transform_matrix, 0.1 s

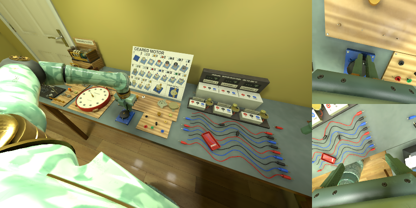R 519 -355 232, 0 0 -100, 0 -100 0, 110. L 418 384 31, 0 0 -100, 17 -99 0, 10. Base. Camera 148 39 529, 58 33 -74, 49 -87 0
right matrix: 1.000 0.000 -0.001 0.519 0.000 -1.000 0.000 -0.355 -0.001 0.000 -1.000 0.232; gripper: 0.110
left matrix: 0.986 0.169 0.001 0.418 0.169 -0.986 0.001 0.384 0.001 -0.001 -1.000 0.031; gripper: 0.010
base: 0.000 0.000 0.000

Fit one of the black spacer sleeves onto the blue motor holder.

right matrix: 1.000 0.000 0.000 0.519 0.000 -1.000 0.000 -0.355 0.000 0.000 -1.000 0.232
left matrix: 0.984 0.178 -0.001 0.419 0.178 -0.984 0.001 0.384 0.000 -0.002 -1.000 0.026; gripper: 0.000
